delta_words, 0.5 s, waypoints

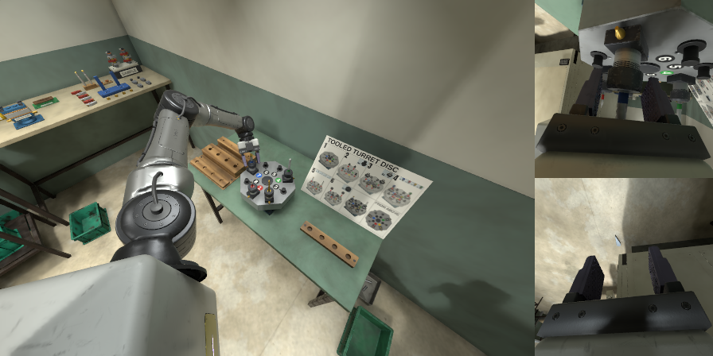R 261 368 -432, 0 100 0, 80 0 -61, 61. L -75 620 590, 19 77 -61, 95 0 30, 53. Base. Head 75 52. Camera 768, 0 78 62, 100 0 0

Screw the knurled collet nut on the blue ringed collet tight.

R right 0 ccw 1 L left 1 near 1 ccw 47 tipright 1 close 40 B500500500 E499500
